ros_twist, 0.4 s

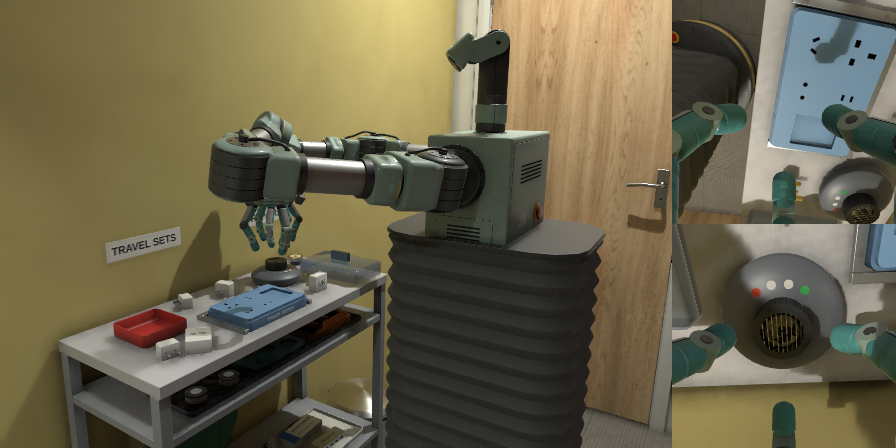R 558 86 120, 0 0 -100, 54 84 0, 71, tips 0 -44 146, 37 21 147, -37 21 147. L 389 287 171, 0 0 -100, 77 64 0, 58, tips 0 37 146, 32 -18 147, -32 -18 147. Base. Camera -373 1147 472, 56 -80 -22, -82 -57 0

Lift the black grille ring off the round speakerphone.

right_twist: {linear: {x: 0.006, y: -0.003, z: -0.094}, angular: {x: 0.00, y: 0.00, z: -0.17}}
right_gripper: {position: 0.069}
right_thumb: {thumb_x: 0.000, thumb_y: 0.002, thumb_z: 0.001}
right_index: {index_x: -0.003, index_y: -0.001, index_z: 0.001}
right_middle: {middle_x: 0.003, middle_y: 0.000, middle_z: 0.000}
left_twist: {linear: {x: 0.000, y: 0.000, z: 0.000}, angular: {x: 0.00, y: 0.00, z: 0.00}}
left_gripper: {position: 0.058}
left_thumb: {thumb_x: 0.000, thumb_y: 0.000, thumb_z: 0.000}
left_index: {index_x: 0.000, index_y: 0.000, index_z: 0.000}
left_middle: {middle_x: 0.000, middle_y: 0.000, middle_z: 0.000}
cmd_vel: {linear: {x: 0.000, y: 0.000}, angular: {z: 0.000}}
